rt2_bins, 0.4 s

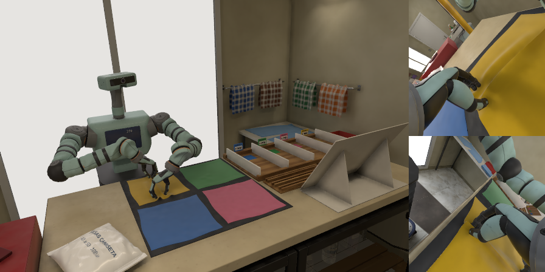R 374 55 7, 0 0 -100, 1 100 0, 0, tips 13 36 103, 18 47 104, 4 47 105. L 568 49 7, 0 -2 -100, 1 100 -2, 30, tips 13 -21 104, 17 -63 105, 4 -64 105. Base. Camera 1586 -217 589, -86 41 -31, 44 90 -5

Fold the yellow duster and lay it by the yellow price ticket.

0 128 128 128 128 128 128 255 128 128 128 128 128 128 128 128 128 128 128 128 128 128 128 117 128 132 128 128 129 128 128 130 128 128 128 128
